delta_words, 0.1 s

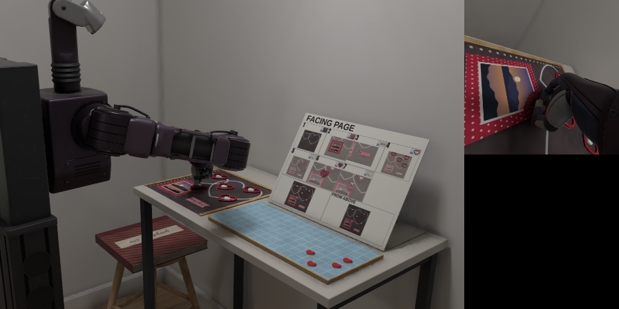R -103 553 1557, 0 100 3, 14 -3 99, 9, tips 15 23 91, 15 52 92, 5 38 54, -9 35 48, -18 34 44. Base. Camera 564, 0 27 96, 100 -1 0

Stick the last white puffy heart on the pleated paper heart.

R left 1 down 2 away 1 cw 1 close 9t501503498i501495498m500500500r500500500l501499501 B500500500
